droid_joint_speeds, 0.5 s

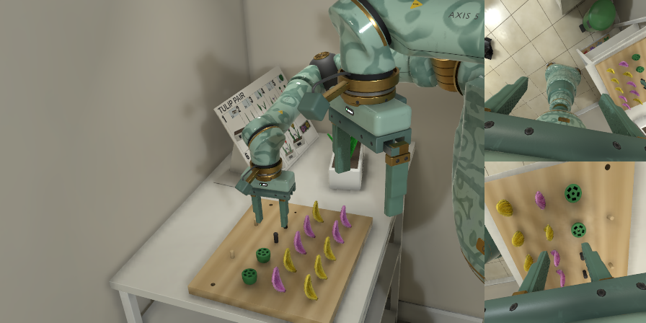R joints 70 62 -81 102 -133 99 -37, 432 -344 158, -2 -1 -100, 72 -69 -1, 50. L joints 131 17 -107 83 162 -110 97, 446 64 471, 0 0 -100, 0 -100 0, 110. Torso joints 448. Base. Camera 756 550 817, -26 -85 -47, -94 34 -10

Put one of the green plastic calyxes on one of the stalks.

[-0.10, -0.58, -0.02, -0.82, -0.01, -0.22, -0.08, 0.54, 0.00, 0.00, 0.00, 0.00, 0.00, 0.00, 0.00, 0.00, 0.000, 0.000, 0.000, 0.000]
